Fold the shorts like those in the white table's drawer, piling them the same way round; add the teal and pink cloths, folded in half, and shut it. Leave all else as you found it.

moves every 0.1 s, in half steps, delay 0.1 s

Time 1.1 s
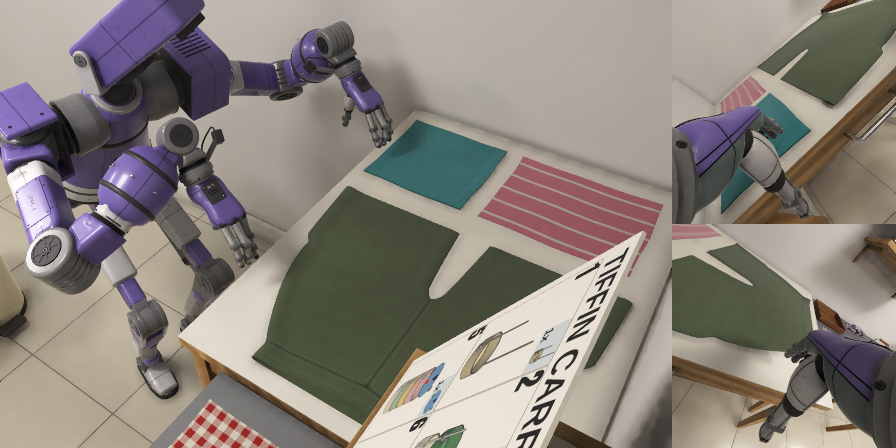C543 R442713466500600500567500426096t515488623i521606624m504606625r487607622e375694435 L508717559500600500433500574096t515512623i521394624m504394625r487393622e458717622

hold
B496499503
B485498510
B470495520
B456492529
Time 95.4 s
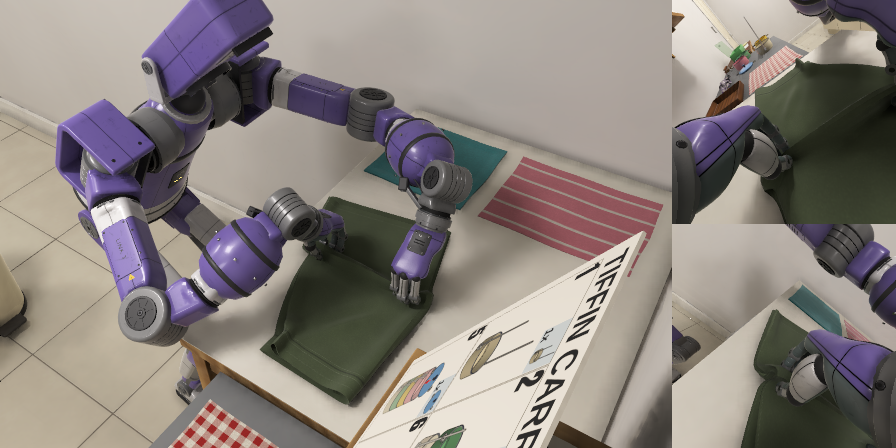C543 R484728469500600500554500584005t515541622i521560625m503561624r487560623e414711418 L524727443500600500554500584000t516456622i521441625m504443624r487445622e511685529

Lt499511502
Lt499510502i500498500m500497501
Lt499509501i500496500m500496501r500497500
Rr501497499 Lt499509501i501495500m500494501r500497500
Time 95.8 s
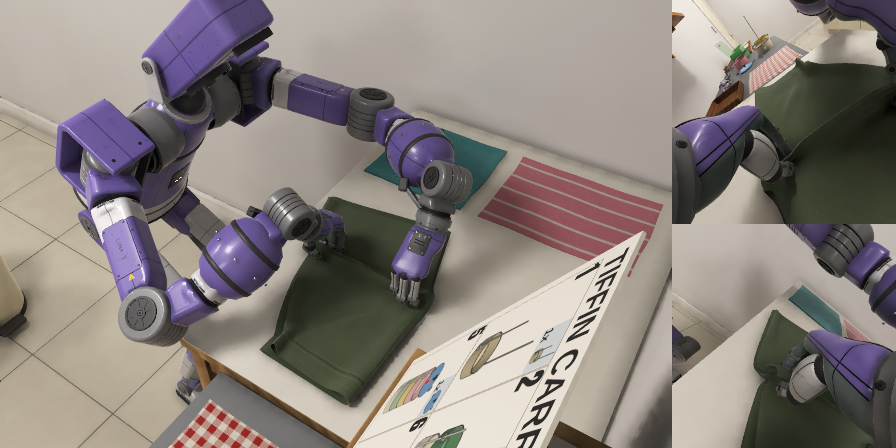C543 R484728469500600500554500584005t515541622i521560625m503561624r487560623e414711418 L524727443500600500554500584009t515465624i521441625m504441625r487440622e511685529

Li501494501
Lm500495501
Rm501493498 L500504500t500507501i500493501m500493501r500496500
Lt500507500i500493500
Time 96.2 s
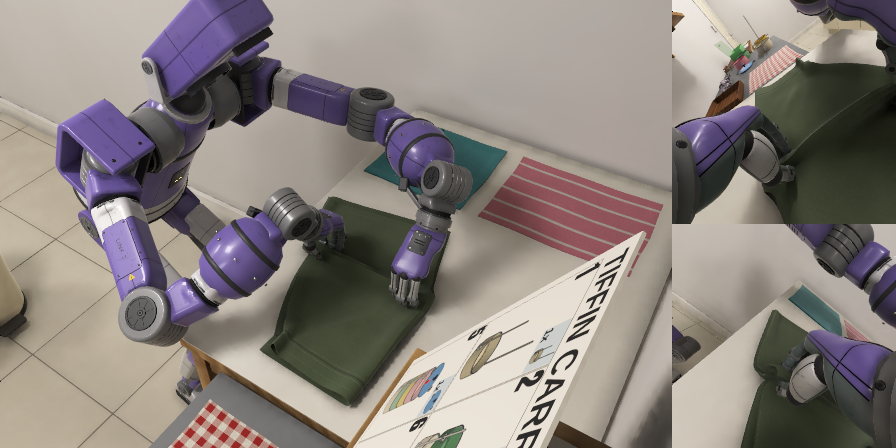C543 R484728469500600500554500584005t515541622i521560625m503561624r487559623e414711418 L524727443500600500554500584020t515472624i521437625m504436625r487437622e511685529

Li500493500m500494500
Rt503524489m500493497r500496499 Lt500507500i500493500m501493500r500496500
Lt500507500i500492500m501492500r500495500
Lt500508500i499492500m500492500r500495500
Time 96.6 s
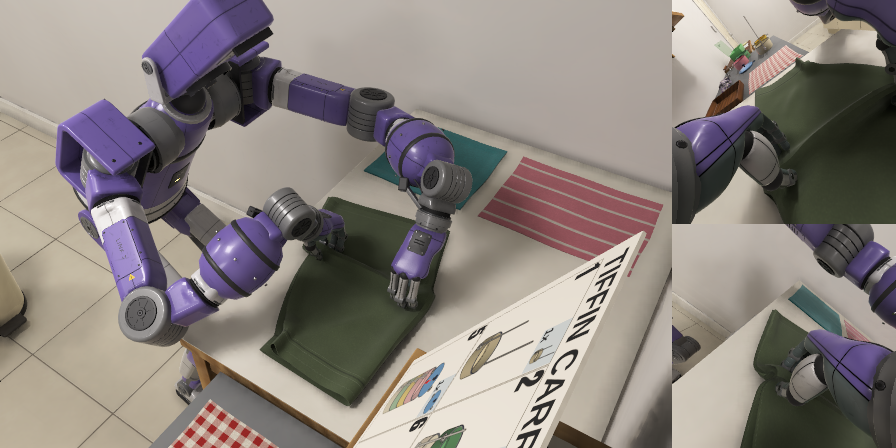C543 R484728469500600500554500584005t515541622i521560625m504560624r487559623e414711418 L524727443500600500554500584033t515477624i521430625m504429625r487432622e511685529

Lt500509500i499491500m500492500r500495500
Ri499483493 Lt500508500m500493501r500496500
L502502499t500510500i500492500m500492501r500494500
hold
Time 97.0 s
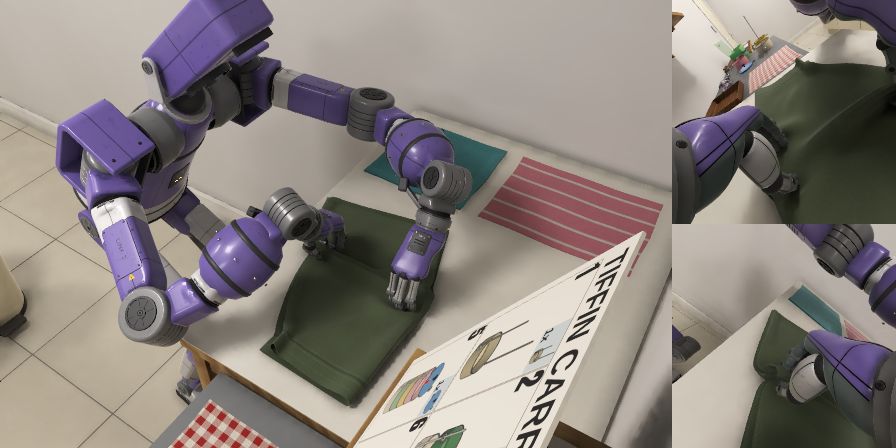C543 R484728469500600500554500584005t515541622i521560625m504560624r487559623e414711418 L524728443500600500554500584045t515483624i520422625m505422625r487427622e511685529

Lt500510499i500493500m499492500r500494500
hold
Lt500507500i501494500m499492500r500494500
Lt500502500i501498500m500496500r500498500
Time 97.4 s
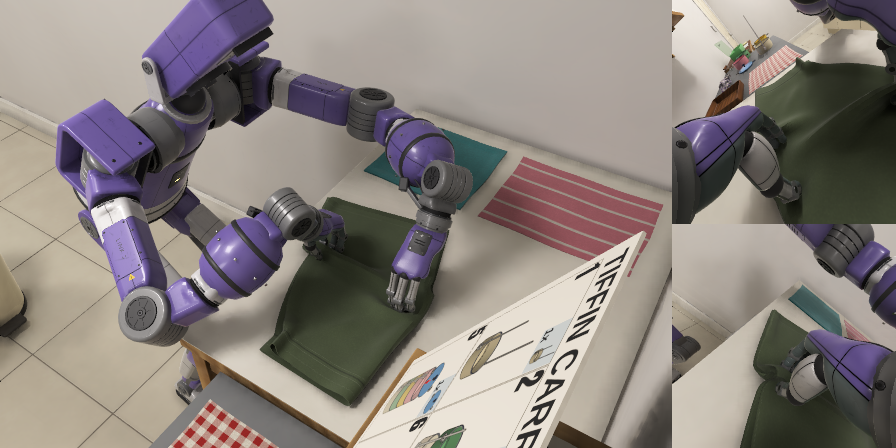C543 R484728469500600500554500584004t515541622i522560625m504560624r487559623e414711418 L524727443500600500554500584062t515493623i520415625m504416625r487420622e511685529

L500502500t500491501i500505501m500502501r500502500
Lt501479499i500512500m500507500
Lt502470496i500518499m500510499
Lm500509499r500503500
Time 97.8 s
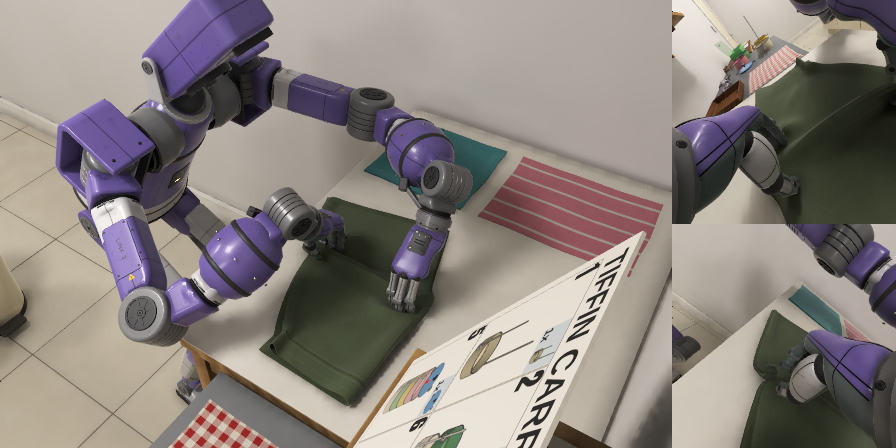C543 R484728469500600500554500584004t515541622i522560625m504560624r487559623e414711418 L524727443500600500554500584054t515486624i521418626m504417625r487420622e511685529

Lt501489498m500507500r500505500
Lt499503501i500499500m500501500r500502500
Lt499518504i500490501m500493501r500495500
Lt499525503i500485501m500489501r500490500
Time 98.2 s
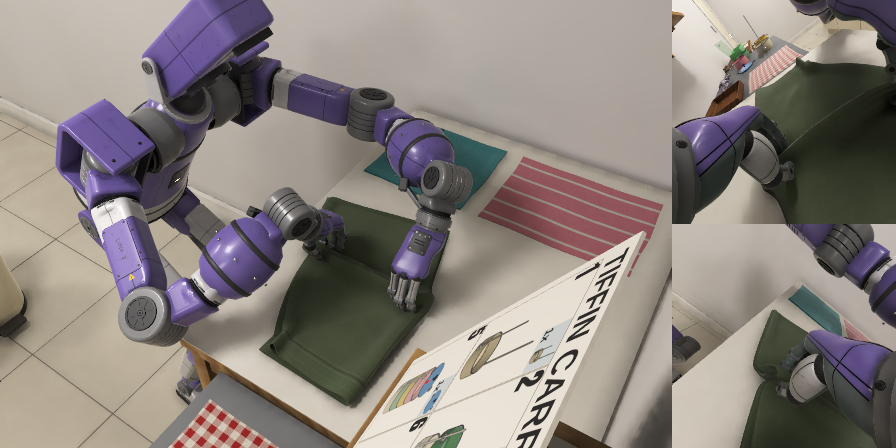C543 R484728469500600500554500584004t515541622i522560625m504560624r487559623e414711418 L524728443500600500554500584026t516468622i521430624m504425624r487424622e511685529

Lt499523502i500485501m500490501r500491500
Lt499518500i500488500m500492501
Lt499512499m500494500
Lt500508499i500495499m500495500
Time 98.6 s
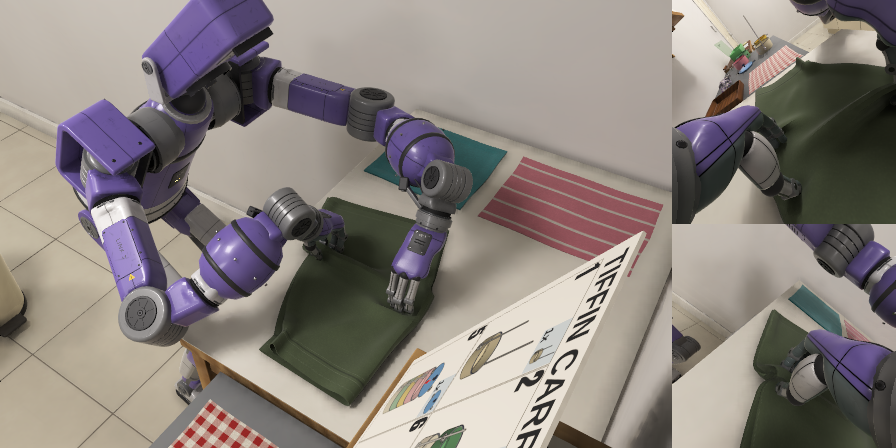C543 R484728469500600500554500584004t515541622i522560625m504560624r487559623e414711418 L524727444500600500554500584064t515493624i521413625m504415625r487415622e511685529

Lt500507499i500495499m500493500r500497500
Li500495500m500494500
Lt500504500m500494500r500497500
Lt500501501i500500501
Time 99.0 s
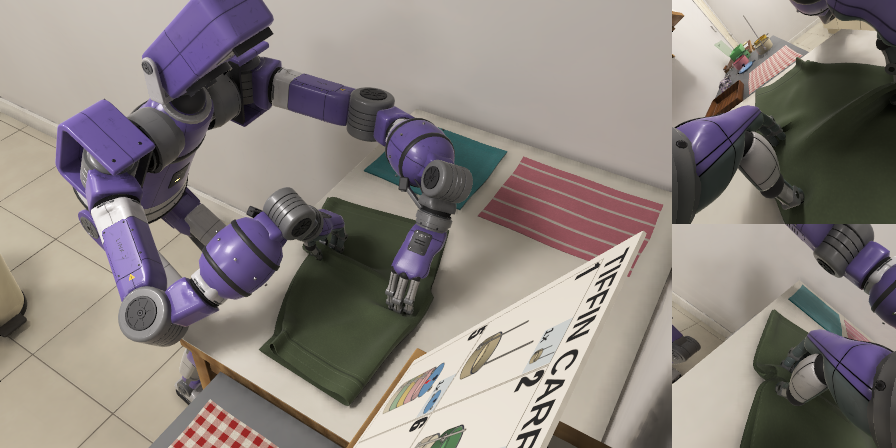C543 R484728469500600500554500584004t515541622i522560625m504560624r487559623e414711418 L524727444500600500554500584077t515500623i521407625m504410625r487412622e511685529

Lt501494501i500505500m500501500r500503500
L498496501t501484501i500510500m500505500r500504500
L494492502t501475499i500514500m500508500
L492488503t501478499i500512500m500507500r500503500
L492488506t500488499i500509500m500508500r500507500
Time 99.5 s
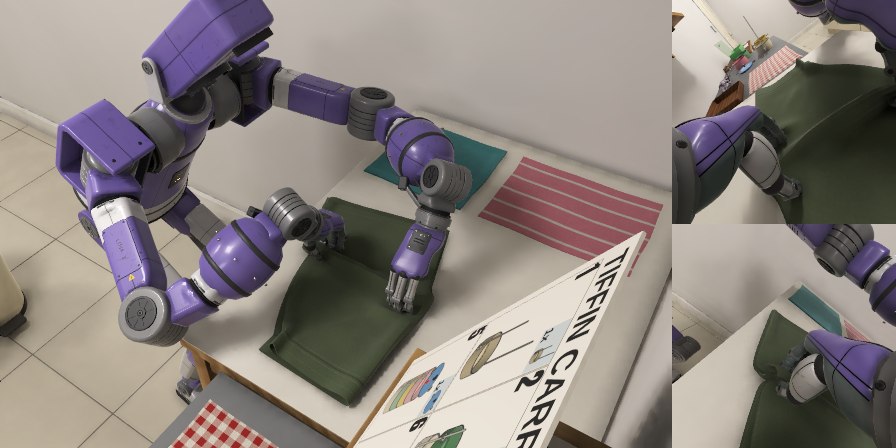C543 R484728469500600500554500584004t515541622i522560625m504560624r487559623e414711418 L524727444500600500554500584057t515487625i521416625m504414625r487415622e512685529

L489492508t499510501i500497500m500501501r500501500
L487500509t499519501i500489500m500493501r500494500
L489506508t500519500i500487500m500490500r500490500
L490508507
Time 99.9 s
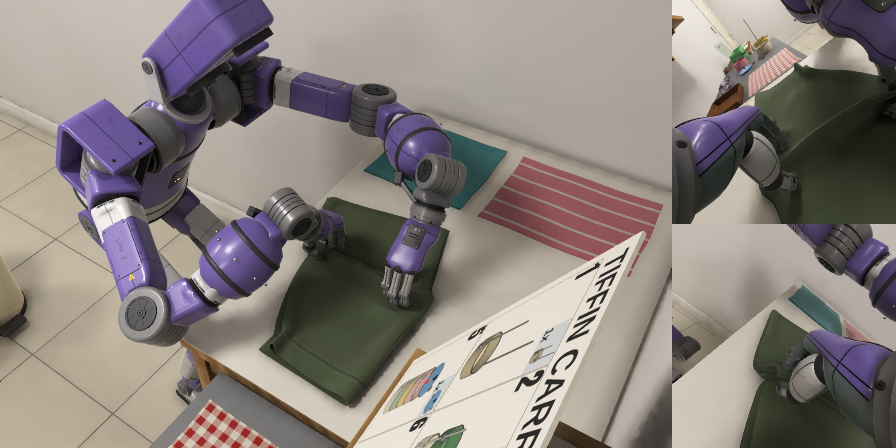C543 R484728469500600500554500584004t515541622i522560625m504560624r487559623e414711418 L522725445500600500554500584046t515481625i521421625m504419625r487418622e513685532

L495508503
L498508501
L500510500
L500510500
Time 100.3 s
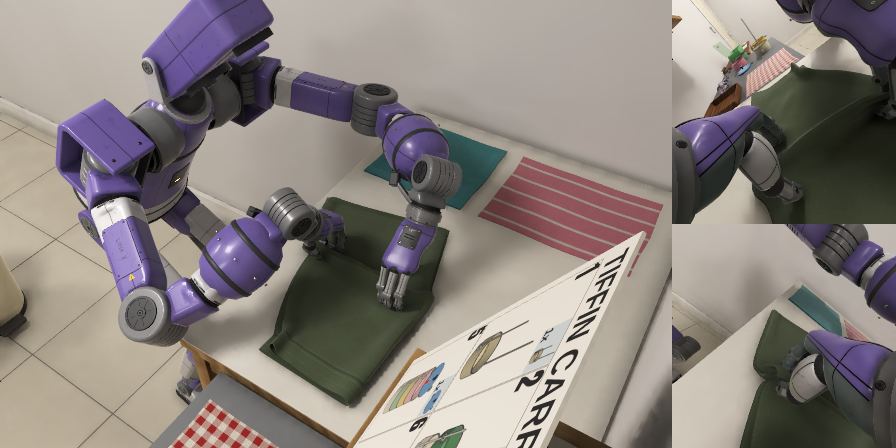C543 R484728469500600500554500584004t515541622i522560625m504560624r487559623e414711418 L520727446500600500554500584071t515496624i521410625m504410625r487410622e514686534

L500514500
L500516500
Lm500500501
Lt500499501
